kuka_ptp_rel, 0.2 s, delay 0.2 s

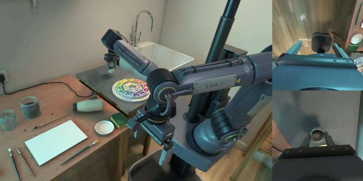R joints 47 45 -77 80 58 68 -33, 65 -714 86, 1 -8 -100, -100 2 -1, 48. L joints -26 18 -3 92 -18 78 27, 427 126 278, 0 0 -100, 0 -100 0, 110. Torso joints 457. Base. Camera 715 363 720, -55 -63 -55, -79 60 10

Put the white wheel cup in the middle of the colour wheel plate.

R: PTP_REL {A1 -7.97, A2 -4.37, A3 -5.10, A4 12.48, A5 -0.60, A6 -5.74, A7 -5.65}
R: GRIP(45.5)
L: PTP_REL {A1 0.04, A2 0.07, A3 -0.02, A4 0.21, A5 -0.02, A6 -0.28, A7 0.03}
SET_torso({t1 1.6})
